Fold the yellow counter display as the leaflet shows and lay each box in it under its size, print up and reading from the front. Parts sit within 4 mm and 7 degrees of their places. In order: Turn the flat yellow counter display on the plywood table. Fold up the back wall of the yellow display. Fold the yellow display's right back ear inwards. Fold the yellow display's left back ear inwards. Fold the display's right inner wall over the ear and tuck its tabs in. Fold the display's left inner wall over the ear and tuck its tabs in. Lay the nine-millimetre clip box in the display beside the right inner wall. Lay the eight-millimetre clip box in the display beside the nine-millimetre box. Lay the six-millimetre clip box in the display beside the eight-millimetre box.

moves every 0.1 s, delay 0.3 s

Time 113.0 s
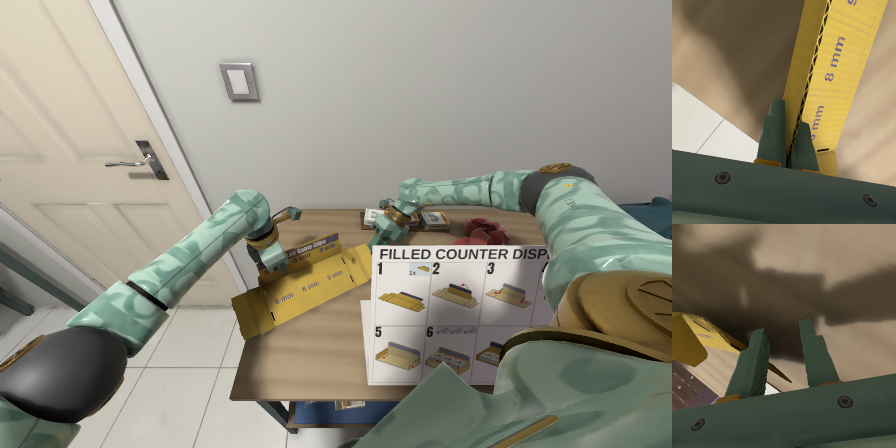C542 R524631364451583474574555539028e590550327 L465620340514598510546502411001e429567267 E467542

R490483485501500498500 L501504499
R489493485 L500511499
R488502485 L500518499
R487508486 L500522499
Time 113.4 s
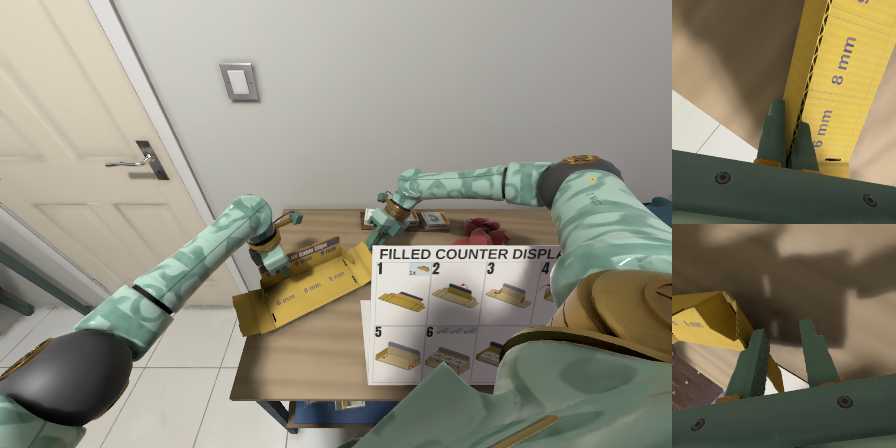C542 R521622359455586476576551540028e594546326 L465622340515598510546502411001e430568267 E467542

R487509488 L500521500500500501500
R487509489 L500516500
R487507490e491500506 L500510500
R486507491 L500505500501499501500
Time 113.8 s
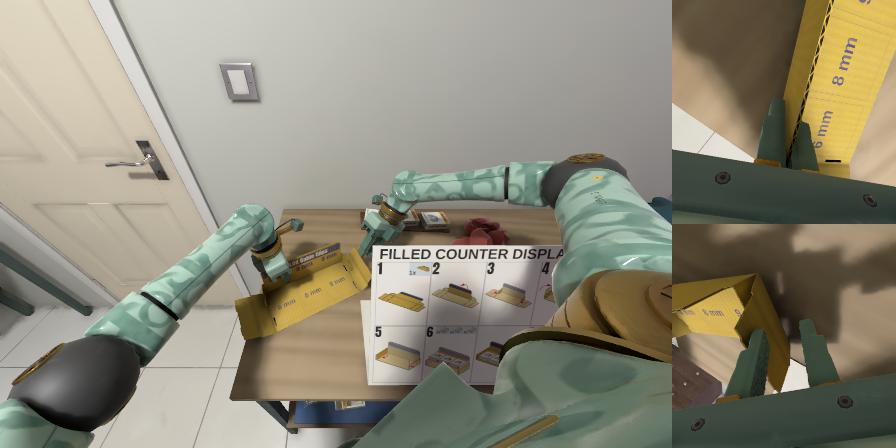C542 R517623354455586477577550540028e593546326 L466628340515598510545502411001e432570267 E467542

R484507492
R487509492501500498500
R489510494502499496500
R492509495504499492500 L500500500
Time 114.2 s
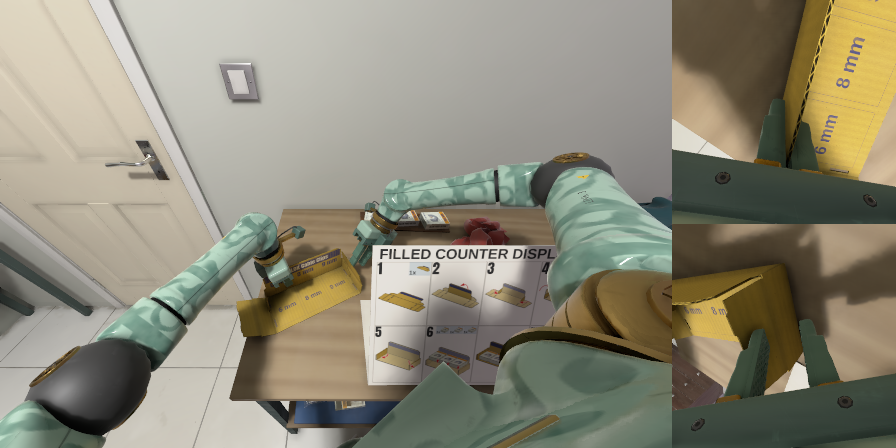C542 R510627350455586477577551540028e589547329 L466633340515598510545502411001e433572266 E467542

R494508497506500489500
R497509498508500485500
R500510500509500483500
R501510501510500481500
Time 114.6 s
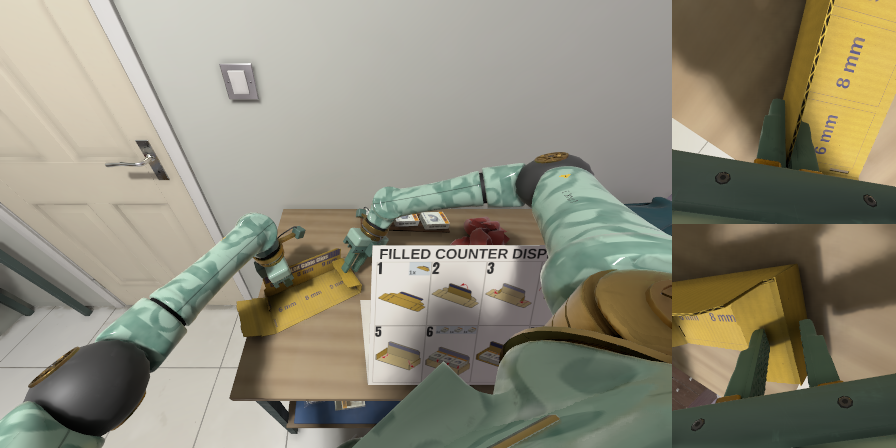C542 R506631348463590480580543542028e584547331 L466633340515598510545502411001e433572266 E467542

R503508502510500482500
R504507503509500485500
R504505503507500488500
R503503501504500493500
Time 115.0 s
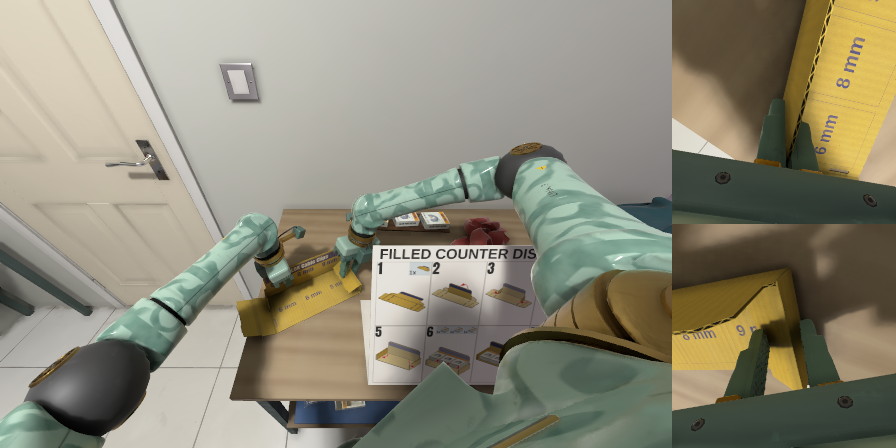C542 R506635348485599492587517546028e574545336 L466633340515598510545502411001e433572266 E467542

hold
R501500500
hold
R501500500500500500472
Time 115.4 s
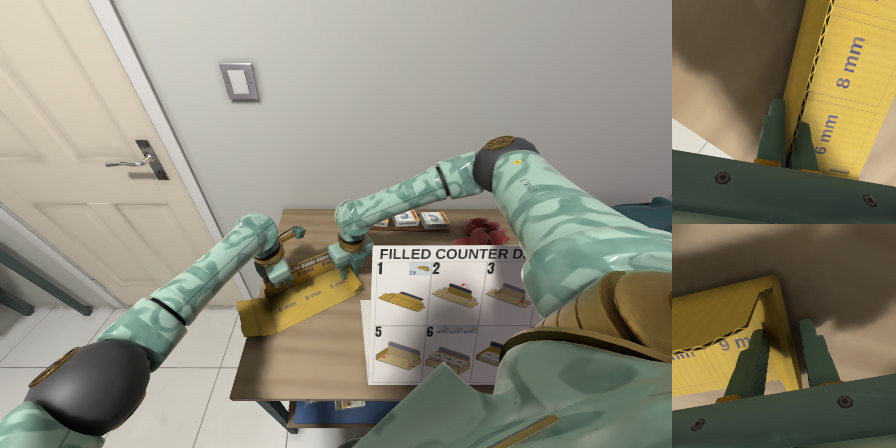C542 R507636348499600500589501546028e569544337 L466633340515598510545502411001e433572266 E467542

R501500499
R503500498500501499500
L500500500
hold
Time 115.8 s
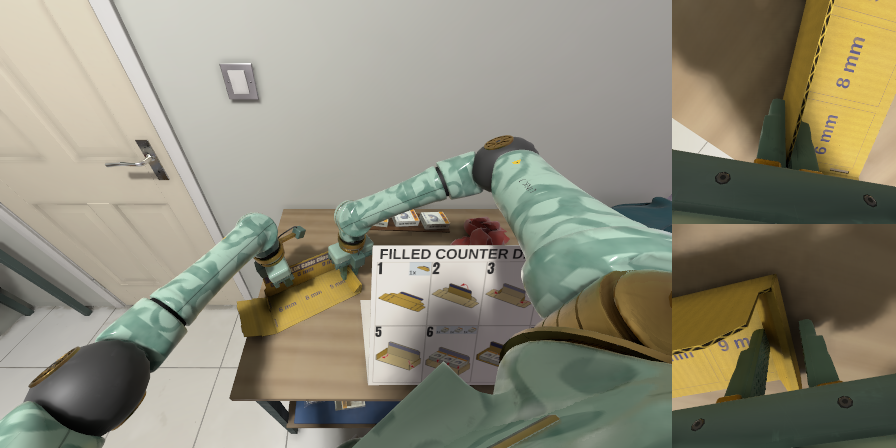C542 R507636348499600500589501546013e569544337 L466633340515598510545502411001e433572266 E467542

hold
hold
hold
R500501498499500500506
hold
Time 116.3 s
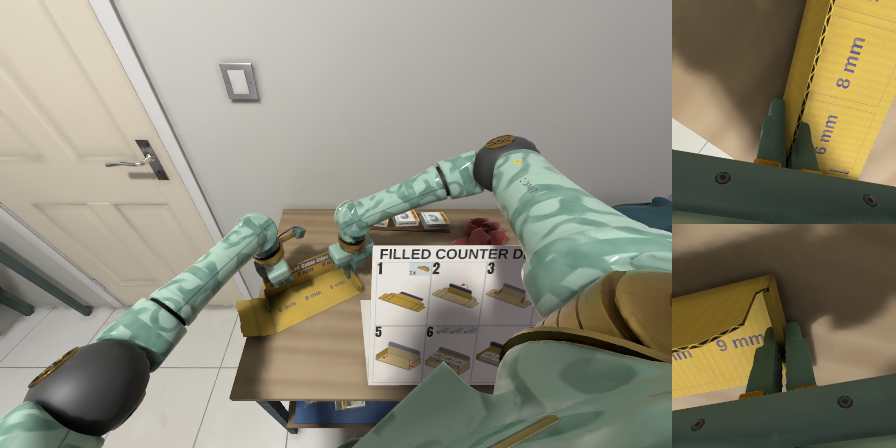C542 R508636348500600500589500545005e569543337 L466633340515598510545502411001e433572266 E467542

R500503498
R500505498
R500507498
R501508498
hold
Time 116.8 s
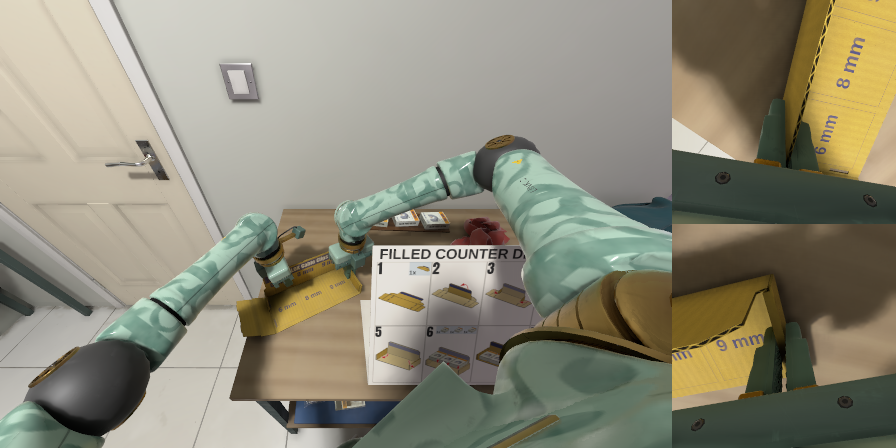C542 R508636348500600500589500545005e569544337 L466633340515598510545502411001e433572266 E467542

hold
R501505498499500500522e497498501
R501500498e498497501
R502487499
R499471501500498501500
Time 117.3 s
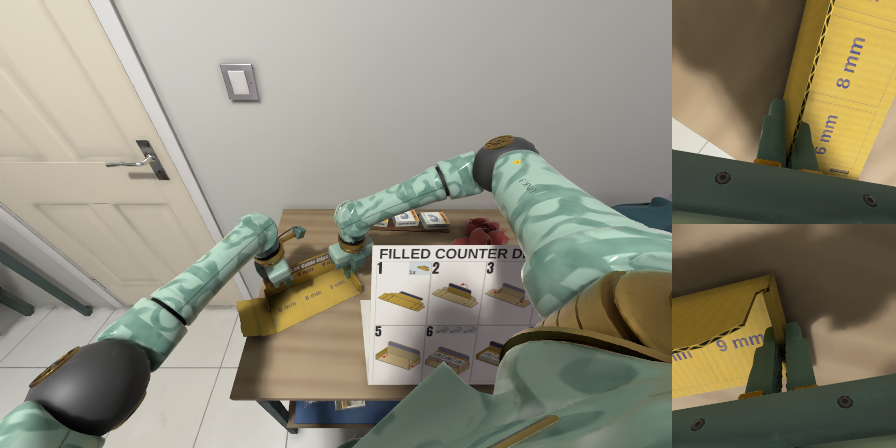C541 R507636348500600500589500545013e568543338 L466633340515598510545502411001e433572267 E467542

R496469502500488503500
R493475503500477505500
R491476505500467506500
R489473506500462507500
